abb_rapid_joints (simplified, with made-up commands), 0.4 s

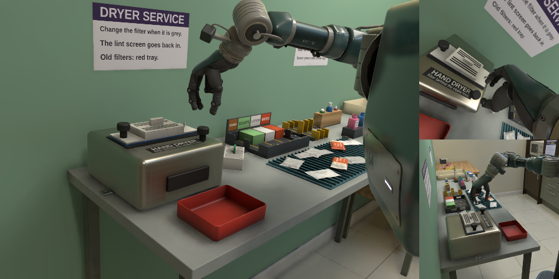R joints 89 103 -78 132 -117 82 -115, 381 -418 197, 0 -2 -100, 81 -58 1, 38, tips 15 20 124, 24 73 126, 6 73 126, -10 40 66, -21 39 60. Torso joints 703. Base. Camera 221 382 372, 17 -94 -30, -98 -20 8
MoveAbsJ [88.5,103.1,-78.2,132.4,-117.4,82.1,-114.9], v10, fine, tool0;
g_MoveTo 38.0;
Set_thumb [14.7,20.0,124.4];
Set_index [23.7,73.1,125.7];
Set_middle [5.9,72.8,125.6];
Set_ring [-9.7,39.8,66.4];
Set_little [-21.0,38.7,60.0];
Set_torso [702.8];
Set_base [0.0,0.0,0.0];

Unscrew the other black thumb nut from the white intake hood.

MoveAbsJ [128.2,104.2,-112.7,132.5,-121.1,90.3,-119.4], v400, fine, tool0;
Set_thumb [14.6,19.7,124.3];
Set_index [23.6,73.1,125.7];
Set_middle [5.8,72.9,125.6];
Set_ring [-9.7,40.3,65.8];
Set_little [-20.8,38.6,60.0];
Set_torso [705.6];
Set_base [-0.1,0.0,0.0];
